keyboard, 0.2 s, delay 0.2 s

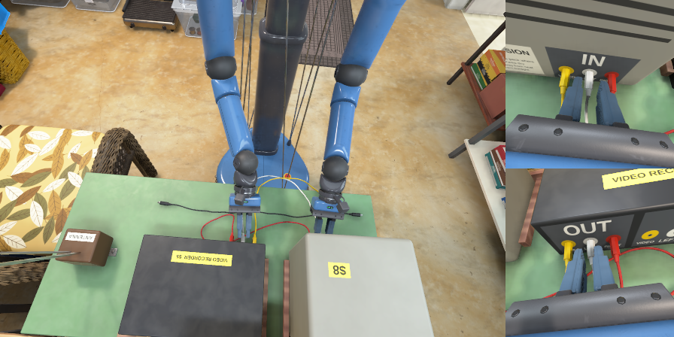R 13 819 197, 0 58 -81, -100 0 0, 15. L 262 819 187, -9 62 -78, -99 0 12, 24. Base. Camera 872, 4 89 46, 100 -5 0

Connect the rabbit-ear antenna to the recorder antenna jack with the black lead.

R> r5 w3 z9 L> r5 w3
